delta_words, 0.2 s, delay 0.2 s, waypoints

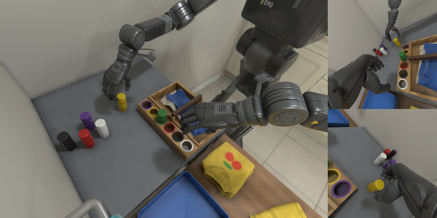R -131 510 474, 0 100 1, -57 1 -82, 55, tips 15 12 124, 21 82 125, 4 81 125, -13 82 121, -27 84 110. L 136 416 269, -17 98 4, 95 17 -25, 55, tips 15 -12 124, 21 -82 125, 4 -82 125, -13 -83 122, -27 -85 109. Base. Camera 608, 6 78 62, 100 -8 0

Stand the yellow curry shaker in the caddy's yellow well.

R down 18 ccw 1 close 5t500505500i500497500m500499500r500498500l500499500 L right 0 ccw 1 open 1t499500500i500500500m500500500r501501500 B500500500
